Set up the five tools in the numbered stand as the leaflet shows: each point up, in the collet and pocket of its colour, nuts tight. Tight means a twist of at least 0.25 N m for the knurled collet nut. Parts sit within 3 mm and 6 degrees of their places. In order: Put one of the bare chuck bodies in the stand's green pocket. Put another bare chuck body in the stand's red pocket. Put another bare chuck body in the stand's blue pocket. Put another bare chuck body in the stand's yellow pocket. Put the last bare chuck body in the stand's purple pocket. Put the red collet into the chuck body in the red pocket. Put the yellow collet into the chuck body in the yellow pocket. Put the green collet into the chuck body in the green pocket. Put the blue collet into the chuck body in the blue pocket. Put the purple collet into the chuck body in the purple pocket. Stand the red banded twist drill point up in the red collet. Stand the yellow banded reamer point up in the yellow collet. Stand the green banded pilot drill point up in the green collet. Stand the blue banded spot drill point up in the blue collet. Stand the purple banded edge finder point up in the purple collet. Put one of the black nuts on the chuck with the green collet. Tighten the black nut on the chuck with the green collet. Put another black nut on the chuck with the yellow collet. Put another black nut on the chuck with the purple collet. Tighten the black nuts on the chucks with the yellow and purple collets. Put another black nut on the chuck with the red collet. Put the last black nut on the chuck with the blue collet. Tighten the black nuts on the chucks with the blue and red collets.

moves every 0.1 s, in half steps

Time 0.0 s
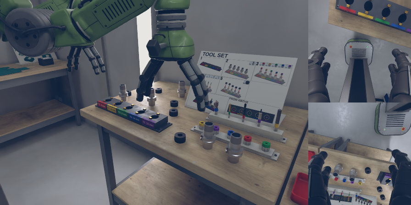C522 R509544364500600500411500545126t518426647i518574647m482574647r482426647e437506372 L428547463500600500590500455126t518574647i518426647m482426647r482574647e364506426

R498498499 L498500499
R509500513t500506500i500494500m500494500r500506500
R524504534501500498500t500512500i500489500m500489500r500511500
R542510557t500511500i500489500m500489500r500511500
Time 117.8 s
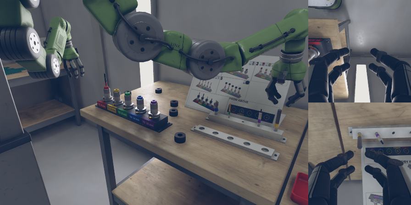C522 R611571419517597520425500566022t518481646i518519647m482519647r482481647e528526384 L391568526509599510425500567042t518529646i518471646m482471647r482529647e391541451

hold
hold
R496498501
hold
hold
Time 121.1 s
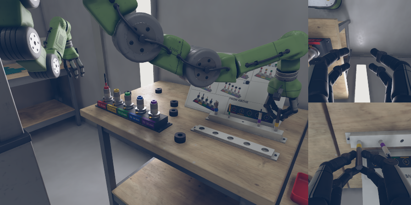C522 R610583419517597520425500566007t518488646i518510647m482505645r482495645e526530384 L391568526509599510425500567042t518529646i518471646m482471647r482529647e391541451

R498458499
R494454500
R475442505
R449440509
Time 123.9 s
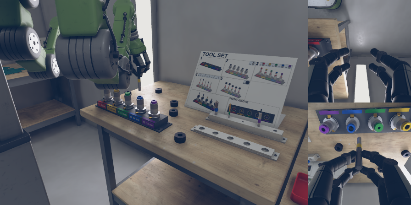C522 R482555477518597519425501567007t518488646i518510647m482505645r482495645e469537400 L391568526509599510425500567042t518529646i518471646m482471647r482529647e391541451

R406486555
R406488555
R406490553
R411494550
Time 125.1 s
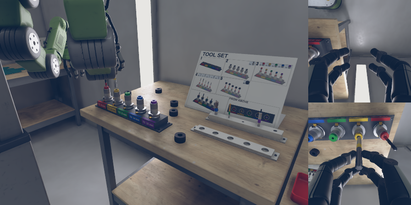C522 R454557494517597519425500566007t518488646i518510647m482505645r482495645e456534416 L391568526509599510425500567042t518529646i518471646m482471647r482529647e391541451

hold
R503500497
hold
hold
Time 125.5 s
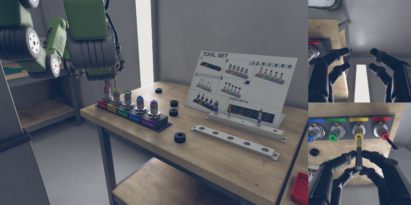C522 R454557494517597519425500566007t518488646i518510647m482505645r482495645e456534416 L391568526509599510425500567042t518529646i518471646m482471647r482529647e391541451

hold
R501504496
R501512496
R501520496
R501524496
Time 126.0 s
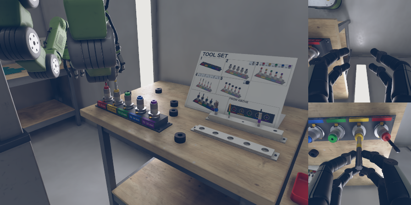C522 R454560494517597519425500566007t518488646i518510647m482505645r482495645e457536415 L391568526509599510425500567042t518529646i518471646m482471647r482529647e391541451

R501528498
R501532498
R499528497
R499520496
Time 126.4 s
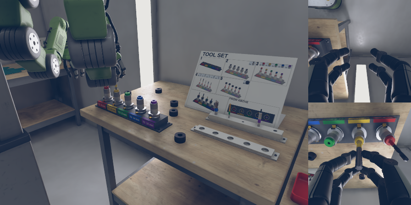C522 R454566494517597519425500566007t518488646i518510647m482505645r482495645e457540414 L391568526509599510425500567042t518529646i518471646m482471647r482529647e391541451

R501510496
hold
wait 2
Rt500508497i500489496m500491496r500509496
R499496497t500499500i500499500m500499500r500501500
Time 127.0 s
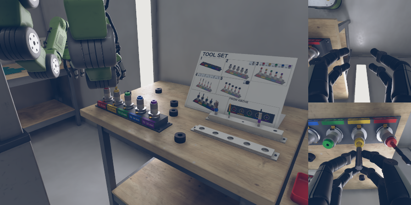C522 R454568494517597520425500566007t518488646i518511647m482505645r482495645e457540414 L391568526509599510425500567042t518529646i518471646m482471647r482529647e391541451

Ri500501500m500501500r500499500
Rt500499500i500501500m500501500r500499500
Rt500499499i500502499m500502499r500498499
Rt500498499i500502499m500502499r500498499
Rt500493499i500507499m500510500r500490500
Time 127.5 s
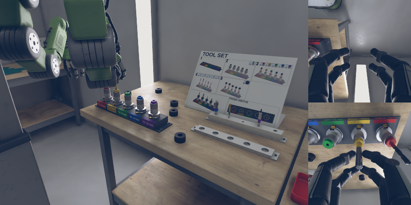C522 R454567494517597520425500566012t518485646i518513647m482508645r482492645e457540414 L391568526509599510425500567042t518529646i518471646m482471647r482529647e391541451

Rt500495500i500506500m500510501r500490501
R501494496t500498500
R501482496t500501501m500504501r500496501
R501466498
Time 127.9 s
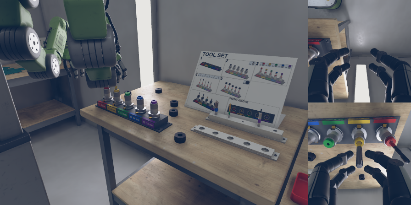C522 R454566494517597519425500566022t518481646i518519646m482517646r482482646e457540414 L391568526509599510425500567042t518529646i518471646m482471647r482529647e391541451

R501452498
R506444495t500503500i500497500m500498500r500502500
R523446488t500504499i500495499m500495499r500505499
R546456481t500501500i500499500m500499500r500501500
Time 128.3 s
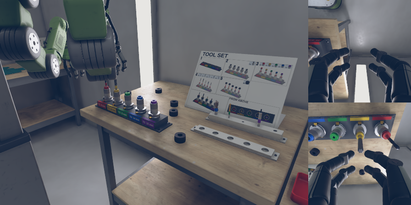C522 R456555494517597520425500566017t518484647i518517646m482516646r482484646e457534416 L391568526509599510425500567042t518529646i518471646m482471647r482529647e391541451

R574476471i500499500
R593494462t500500501m500501500r500499500
R600508460
R600514460
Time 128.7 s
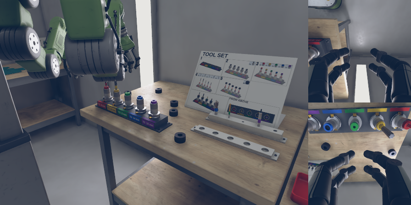C522 R474553487517597520425499566016t518484647i518516646m482516646r482484646e465535410 L391568526509599510425500567042t518529646i518471646m482471647r482529647e391541451

R598516461t500500499
R598516461
R598516461
R600516460
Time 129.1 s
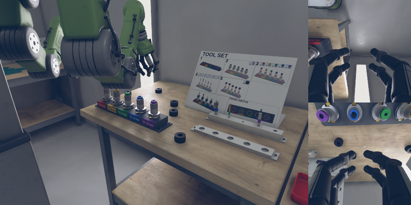C522 R495557479517597520425499566016t518484646i518516646m482516646r482484646e473539403 L391568526509599510425500567042t518529646i518471646m482471647r482529647e391541451

R600516460
R600514460
R600514462
R598516461
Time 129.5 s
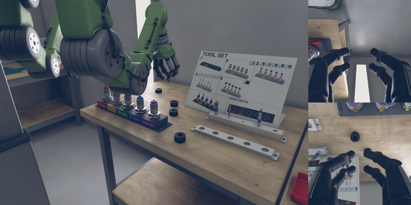C522 R516560471516597520425499566016t518484646i518516646m482516646r482484646e481542399 L391568526509599510425500567042t518529646i518471646m482471647r482529647e391541451

R598516461
R598516459
R600514460
R600514460
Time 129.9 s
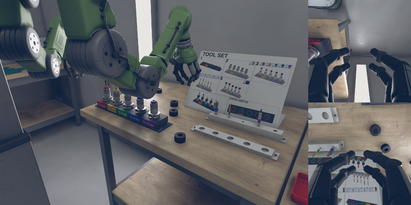C522 R537564463516597519425499566016t518484646i518516646m482516646r482484646e489543397 L391568526509599510425500567042t518529646i518471646m482471647r482529647e391541451

R598514461
R598514461
R598514461
R598516461
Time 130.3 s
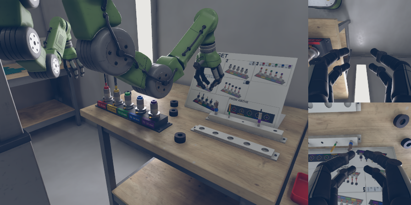C522 R558567456516597519425499566016t518484646i518516646m482516646r482484646e498542396 L391568526509599510425500567042t518529646i518471646m482471647r482529647e391541451

R596520461
R587524464
R560532475
R534532485
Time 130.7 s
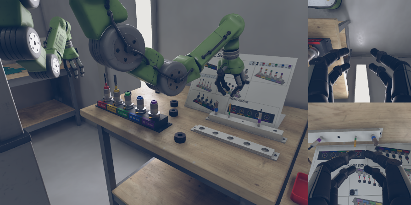C522 R576573449516597519425499566016t518484646i518516646m482516646r482484646e507540394 L391568526509599510425500567042t518529646i518471646m482471647r482529647e391541451

R513520493
hold
hold
hold
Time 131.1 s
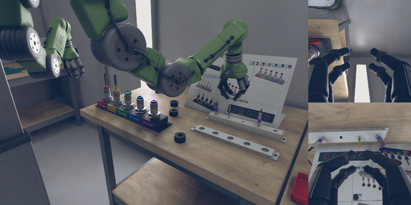C522 R578576448517597519425500566016t518484646i518516646m482516646r482484646e508540394 L391568526509599510425500567042t518529646i518471646m482471647r482529647e391541451

hold
R500520500
R500542500
R499552497
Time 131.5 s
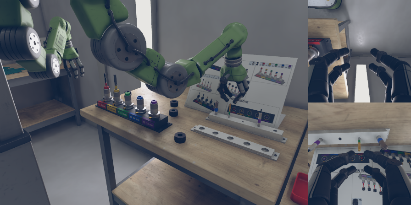C522 R578580448517597519425500566016t518484646i518516646m482516646r482484646e507541394 L391568526509599510425500567042t518529646i518471646m482471647r482529647e391541451

R499546497t500502500i500498500m500498500r500502500
R499530497t500504500i500496500m500496500r500504500
R499512497i500496500
Rt500504500i500496500m500496500r500504500
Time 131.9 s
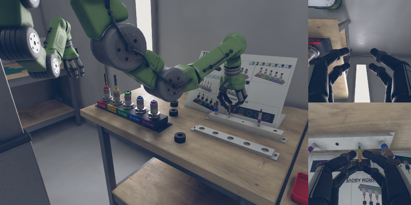C522 R578587448517597519425500566010t518487646i518513646m482513646r482487646e506543393 L391568526509599510425500567042t518529646i518471646m482471647r482529647e391541451

Rt500504500i500496500m500496500r500504500
Rt500504500i500496500m500496500r500504500
Rt500504500i500495500m500496500r500504500
Rt500499500i500501500m500496500r500504500
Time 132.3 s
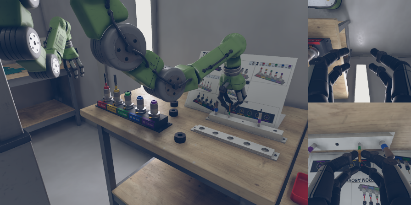C522 R578587448517597519425500566004t518491647i518510647m482509646r482491646e506543393 L391568526509599510425500567042t518529646i518471646m482471647r482529647e391541451

Ri500500499m500496501r500504501
Rt500501499i500497499m500501500r500499500
Rt500508497i500489496m500493496r500507496
Rt500513495i500482492m500485492r500515492
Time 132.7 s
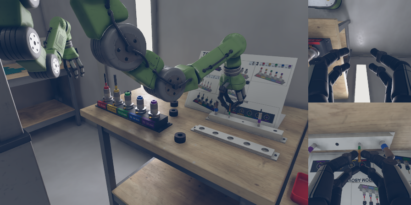C522 R578587448517597519425500566003t518490646i518509646m482507646r482493646e506543393 L391568526509599510425500567042t518529646i518471646m482471647r482529647e391541451

Rt500516493i500478489m500480489r500520489
Rm500482490r500518490
hold
Rt500509496i500484493m500488495r500512495
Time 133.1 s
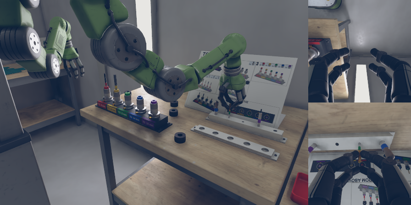C522 R578587448517597519425500566000t518492646i518508646m482505645r482495645e506543393 L391568526509599510425500567042t518529646i518471646m482471647r482529647e391541451

Rt500506498i500490496m500494497r500506497
hold
Rm500493497
Rt500507497
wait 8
R498486499
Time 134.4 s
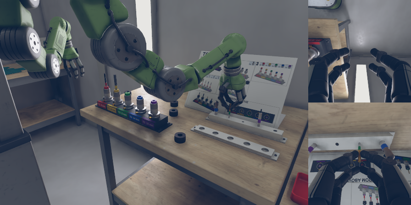C522 R578587448517597519425500566001t518491647i518509647m482506645r482494645e506543393 L391568526509599510425500567042t518529646i518471646m482471647r482529647e391541451

R498470499
R498458499
R496452499
R487432502
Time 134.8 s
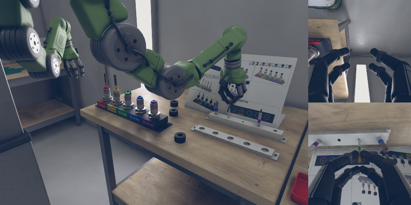C522 R578579448517597520425500566001t518491647i518509647m482506645r482494645e507542393 L391568526509599510425500567042t518529646i518471646m482471647r482529647e391541451

R473412506
R445414514t500508496i500489495m500492496r500508496
R420430521t500509495i500486494m500490495r500510495
R404450527t500511495i500484493m500488494r500512494
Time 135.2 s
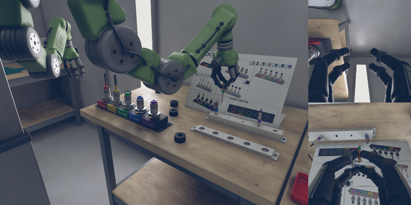C522 R567563451518596520425500566001t518492646i518509647m482506645r482494645e504539396 L391568526509599510425500567042t518529646i518471646m482471647r482529647e391541451

R396466531t500512494i500482491m500486493r500514493
R390480531t500513494i500480490m500484492r500516492
R388490530t500514493i500478489m500482491r500518491
R390494531i500479489
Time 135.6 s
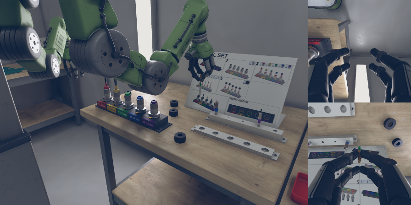C522 R545558458518596520425500566000t518492646i518508646m482505645r482495645e493540396 L391568526509599510425500567042t518529646i518471646m482471647r482529647e391541451

R389494533
R387494532
R388494530
R388494530
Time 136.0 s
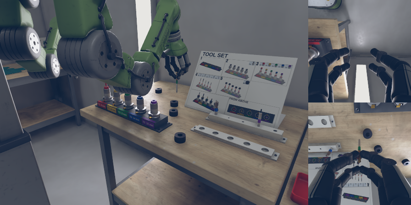C522 R522556465518596520425500566000t518492646i518508646m482505645r482495645e482540397 L391568526509599510425500567042t518529646i518471646m482471647r482529647e391541451

R390494531
R391494529
R391494529t500510495i500485493m500488494r500512494
R391494529t500506497i500491496m500494497r500506497
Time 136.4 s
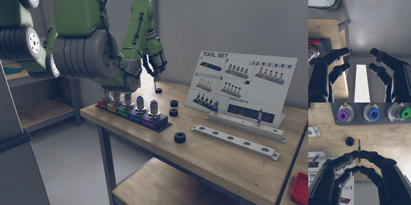C522 R499555472518596519425500567000t518492646i518508646m482505645r482495645e474539398 L391568526509599510425500567042t518529646i518471646m482471647r482529647e391541451

R392492530t500507497i500489495m500493497r500508497
R392494530t500509496i500487494m500490495r500510495
R397500529t500511495i500485493m500488494r500512494
R422516522t500509496i500487494m500490495r500510495
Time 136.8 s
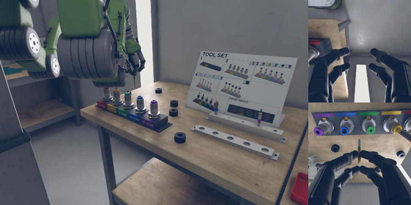C522 R476555479518597519425501567001t518492646i518508646m482506645r482494645e466536402 L391568526509599510425500567042t518529646i518471646m482471647r482529647e391541451

R450526512t500511495i500485493m500488494r500512494
R478518504t500512494i500483491m500486493r500514493
R494506498t500507497i500489495m500492497r500508497
Ri500490496m500493497r500507497
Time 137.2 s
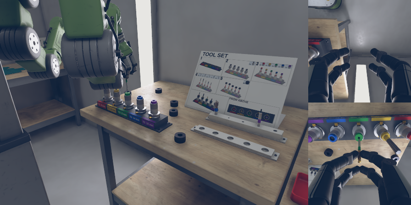C522 R469558481517597519425500566000t518492646i518508646m482506645r482494645e464538403 L391568526509599510425500567042t518529646i518471646m482471647r482529647e391541451

hold
hold
hold
R499504497
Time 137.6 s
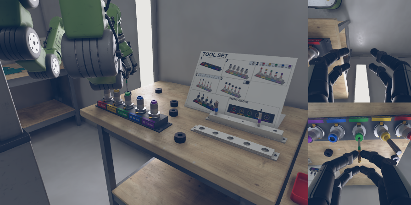C522 R469558481517597519425500566001t518492646i518508647m482506645r482494645e464539403 L391568526509599510425500567042t518529646i518471646m482471647r482529647e391541451

R499510496
R499518496
R499526496e500512494
R501530498e501510490
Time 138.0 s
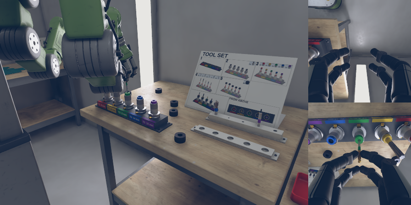C522 R469562480517597519425500566001t518492646i518508647m482506645r482494645e464541402 L391568526509599510425500567042t518529646i518471646m482471647r482529647e391541451

R501534498e502510488
R501530498
R499522496
hold
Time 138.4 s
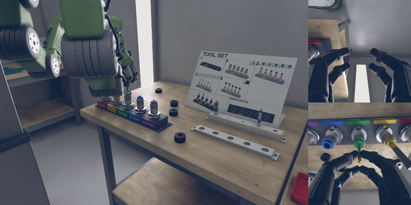C522 R469569481517597519425500566001t518492646i518508647m482506645r482494645e464543400 L391568526509599510425500567042t518529646i518471646m482471647r482529647e391541451

hold
R501500498
R501500498
hold
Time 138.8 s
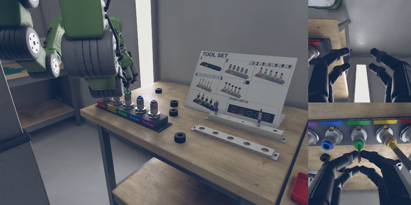C522 R469569481517597519425500566001t518492646i518508647m482506645r482494645e464544400 L391568526509599510425500567042t518529646i518471646m482471647r482529647e391541451

hold
hold
R501500496
hold
R501500496
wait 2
R501498498t500503499i500495498m500496499r500504499
Rt500499500i500499500m500499500r500501500
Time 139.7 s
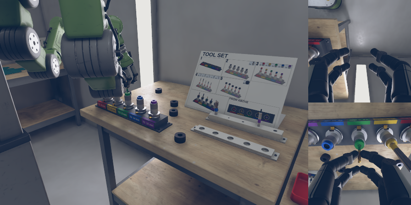C522 R469569480517597519425500566002t518491647i518509647m482506646r482494646e464544400 L391568526509599510425500567042t518529646i518471646m482471647r482529647e391541451

Ri500501500m500501500r500499500
Rt500499500i500502500m500502500r500498500
R501498496t500498500i500502500
Rt500497500i500503500m500503500r500497500
Rt500495500i500505500m500506500r500494500
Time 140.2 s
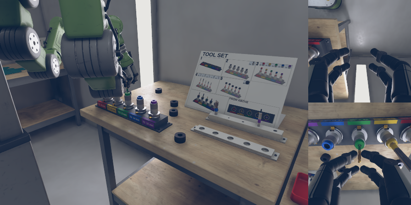C522 R469569480517597519425500566007t518488647i518511647m482509646r482491646e464544400 L391568526509599510425500567042t518529646i518471646m482471647r482529647e391541451

Rm500507501r500494501
R499492497r500495501
R499472497
R505450497t500498500i500503500m500503500r500496500
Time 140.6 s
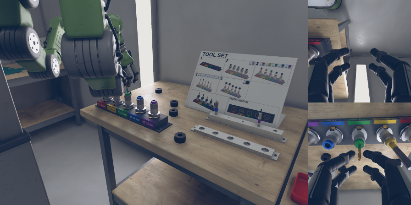C522 R469567480517597520425500566015t518484647i518515647m482515647r482486647e464542400 L391568526509599510425500567042t518529646i518471646m482471647r482529647e391541451

R521438492t500496500i500505500m500505500r500495500
R546438487t500496500r500495500
R575458479
R598480476
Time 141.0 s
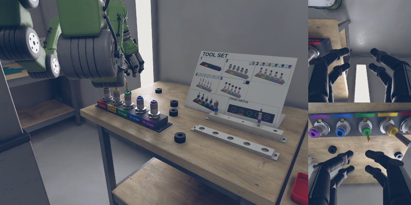C522 R478555478517597520425500566024t518480647i518520647m482519647r482480647e467536401 L391568526509599510425500567042t518529646i518471646m482471647r482529647e391541451

R607500472
R607512472
R607518472
R604520474
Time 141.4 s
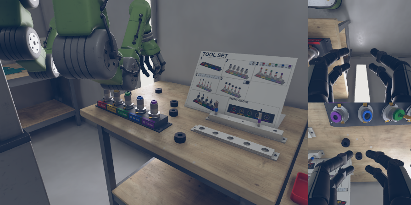C522 R501557473516597520425499566024t518480647i518520647m482520647r482480647e475538398 L391568526509599510425500567042t518529646i518471646m482471647r482529647e391541451

R604520474
R605522472
R605522472
R605520472
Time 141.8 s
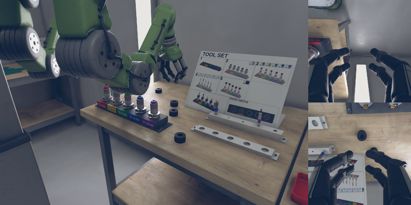C522 R523562468516597519425499566024t518480647i518520647m482520647r482480647e483540397 L391568526509599510425500567042t518529646i518471646m482471647r482529647e391541451

R604520474
R604522474
R604522474
R605522472
